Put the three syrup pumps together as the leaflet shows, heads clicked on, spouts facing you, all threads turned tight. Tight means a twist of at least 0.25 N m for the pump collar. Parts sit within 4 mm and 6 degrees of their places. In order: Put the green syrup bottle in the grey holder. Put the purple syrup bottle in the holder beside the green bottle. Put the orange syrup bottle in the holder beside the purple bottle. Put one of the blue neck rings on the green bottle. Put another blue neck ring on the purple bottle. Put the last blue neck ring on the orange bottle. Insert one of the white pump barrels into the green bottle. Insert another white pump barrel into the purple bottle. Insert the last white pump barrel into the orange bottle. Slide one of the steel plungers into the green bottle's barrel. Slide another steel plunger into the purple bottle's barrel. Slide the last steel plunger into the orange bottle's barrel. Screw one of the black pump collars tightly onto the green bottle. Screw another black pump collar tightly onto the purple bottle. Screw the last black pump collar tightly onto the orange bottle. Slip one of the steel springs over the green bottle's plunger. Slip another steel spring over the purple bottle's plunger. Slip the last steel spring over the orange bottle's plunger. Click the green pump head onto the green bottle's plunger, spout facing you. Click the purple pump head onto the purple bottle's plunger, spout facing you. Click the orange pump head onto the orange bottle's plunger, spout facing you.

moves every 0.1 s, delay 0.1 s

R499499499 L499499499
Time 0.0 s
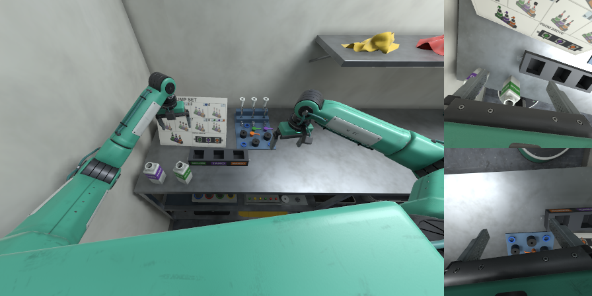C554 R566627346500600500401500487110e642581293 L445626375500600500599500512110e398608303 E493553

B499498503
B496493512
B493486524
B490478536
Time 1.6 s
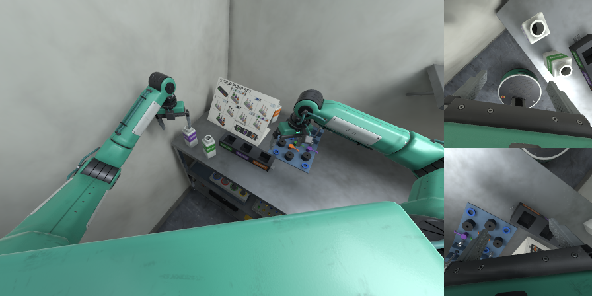C554 R566627346500600499401500487110e641581291 L445626376500600500599500512110e398608306 E493553

B488474543
B491481532
B494489520
L498500499
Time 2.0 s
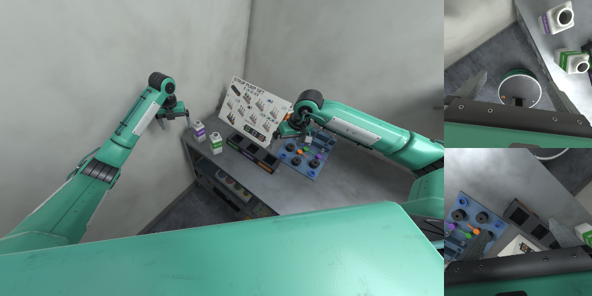C554 R565627346500600499401500487110e641581293 L445626376500600500599500512110e398608304 E493553

hold
hold
hold
hold
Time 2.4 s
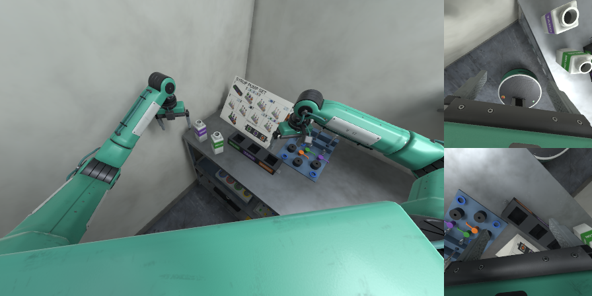C554 R566627346500600499401500487110e642581293 L445626375500600500599500513110e399608302 E493553

hold
hold
hold
hold
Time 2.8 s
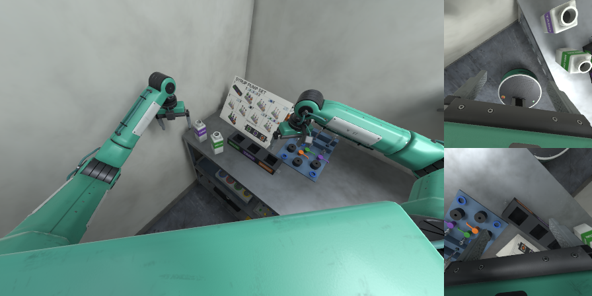C554 R566627346500600499401500487110e642581293 L445626375500600500599500512110e398608303 E493553

R499501499 L499501499
R499506499e499508502 L499506498e501506501
R499513498e499516502 L499513498e501514501
R499519498e499522502 L499519499e501520501
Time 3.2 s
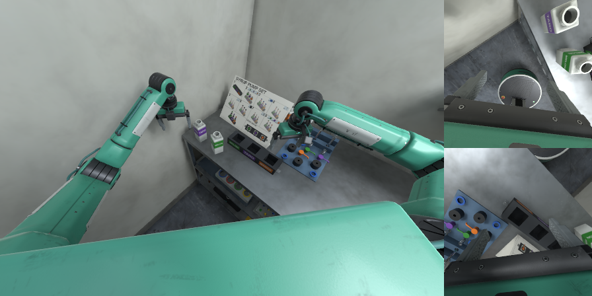C554 R566627346500600499401500487110e642580293 L445627375500600500599500512110e398607303 E493553

R499523499e499524501 L499524500e501522501
R500526499e499525501 L500527499e501523500
R499524499e499524501 L499524498e501523500
R499522499e498523502 L499521498e501522500
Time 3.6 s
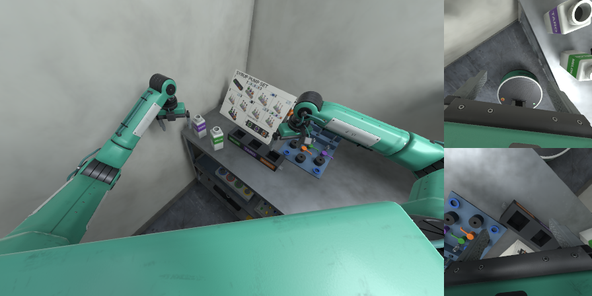C554 R566629346500600499401500487110e642580293 L446628375500600500599500512110e398607302 E493553

R499520499e498523502 L499520498e501520501
R499520499e499523501 L499521499e501520501
R499519499e499522502 L499520499e501520501
R499518499e499521502 L500519499e501520502
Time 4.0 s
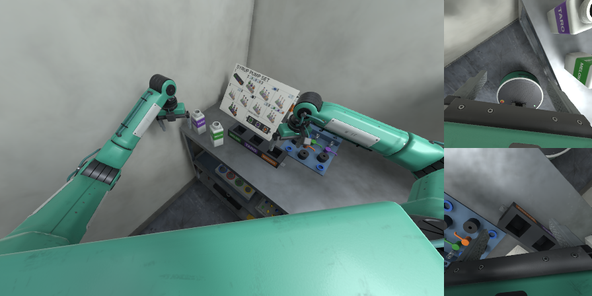C554 R566629346500600499401500487110e642581293 L445628375500600500599500513110e398608302 E493553

R499519499e499522502 L500520499e501521501
R500520499e499523501 L499520499e501521501
R499520498e499523501 L499520499e501521501
R499517498e499522502 L499516499e501519502
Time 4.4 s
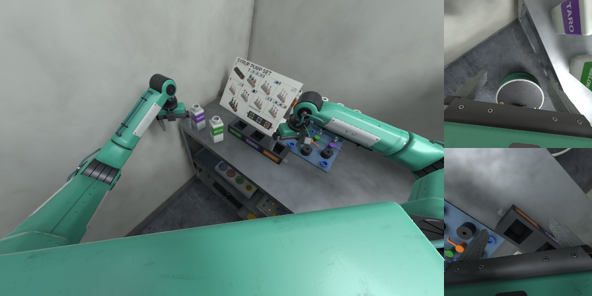C554 R566628346500600499401500487110e642580293 L445628375500600500599500513110e398607302 E493553

R499511499e499518503 L499511498e501515503
hold
L499500499
hold
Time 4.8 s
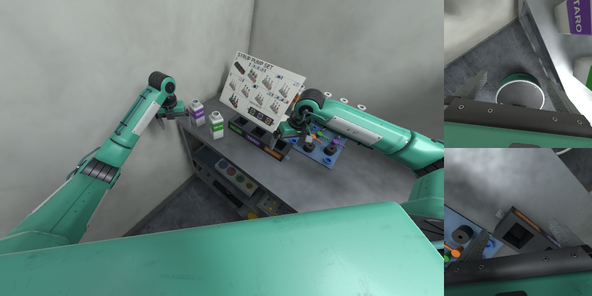C554 R566626346500600499401500487110e642581293 L445626375500600500599500512110e398608303 E493553

hold
hold
E498499
E481495
E452487
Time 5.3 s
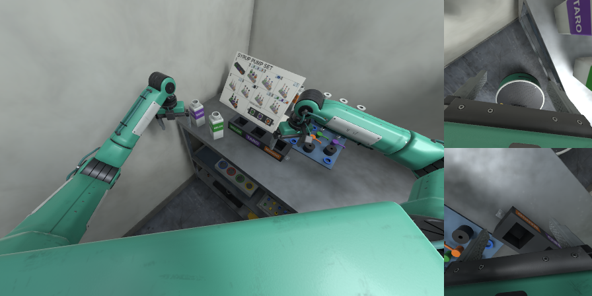C554 R565627346500600499401500487110e642581293 L445626375500600500599500513110e398608303 E493553

E420478
E399471
E397471
E416476
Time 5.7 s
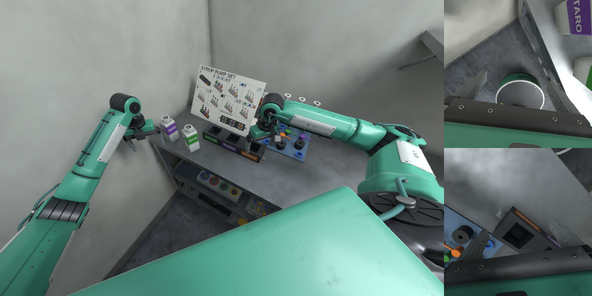C549 R533628359500600499408500461110e620582328 L409628355500600500592500539110e383609272 E477549

hold
hold
hold
hold
